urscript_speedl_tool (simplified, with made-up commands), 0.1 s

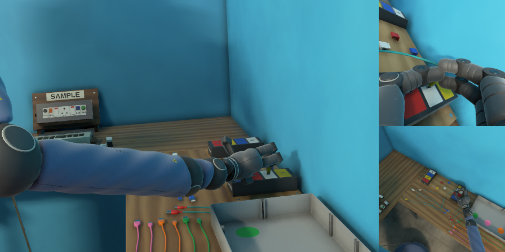R 188 443 1345, 62 15 77, 71 -54 -46, 0, tips 0 -7 159, 15 4 161, -15 6 161. Base. Camera 537, -2 24 97, 100 6 0

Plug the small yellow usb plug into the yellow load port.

speedl(in_tool([0.004, 0.000, 0.006, -0.69, -0.46, 0.11]), a=5)
rq_move(255)
set_thumb([0.000, 0.000, 0.000])
set_index([0.000, 0.000, 0.000])
set_middle([0.000, 0.000, 0.000])
set_base([0.000, 0.000, 0.00])
